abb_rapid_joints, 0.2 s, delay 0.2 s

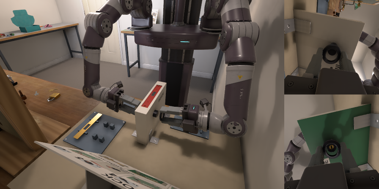R joints 13 81 23 60 -101 -83 106, 477 -60 113, 6 98 -17, -2 -17 -99, 40. L joints 12 81 33 36 -109 -89 116, 483 61 114, -8 -98 -18, -3 -18 98, 40. Torso joints 827. Base. Camera 892 138 491, -77 -31 -56, -36 93 -3
T_ROB_R: MoveAbsJ [12.8,80.9,23.0,60.2,-101.4,-83.1,106.2], vmax, fine, tool0;
T_ROB_R: g_MoveTo 40.2;
T_ROB_L: MoveAbsJ [11.7,81.5,33.3,36.2,-109.3,-88.8,116.4], vmax, fine, tool0;
T_ROB_L: g_MoveTo 40.2;
Set_torso [827.0];
Set_base [0.0,0.0,0.0];

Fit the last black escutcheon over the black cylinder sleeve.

T_ROB_R: MoveAbsJ [12.8,81.0,22.9,60.1,-101.4,-83.2,106.3], vmax, fine, tool0;
T_ROB_R: g_MoveTo 30.2;
T_ROB_L: MoveAbsJ [11.0,81.4,33.5,36.4,-108.7,-88.5,116.5], vmax, fine, tool0;
T_ROB_L: g_MoveTo 30.2;
Set_base [0.0,-0.2,0.0];
